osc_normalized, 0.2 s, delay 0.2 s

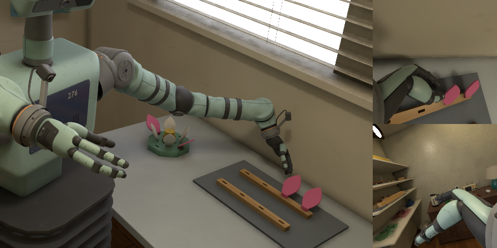R 443 -253 534, 67 64 -38, 73 -66 17, 81, tips 13 -10 103, 18 89 104, 3 90 105. L 457 629 84, 60 -69 -41, -21 -63 75, 15, tips 12 -26 105, 18 -52 105, 3 -53 105. Base. Camera 852 -786 937, -43 78 -46, 85 52 9

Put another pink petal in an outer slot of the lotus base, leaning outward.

[-0.002, 0.001, 0.001, 0.000, 0.000, 0.000, -1.00, 0.000, 0.000, 0.000, 0.000, 0.000, 0.000, 0.000, 0.000, 0.000, 0.052, -0.049, -0.028, 0.000, 0.000, 0.000, 0.64, 0.000, 0.000, 0.000, 0.000, 0.000, 0.000, 0.000, 0.000, 0.000, 0.000, 0.000, 0.000]
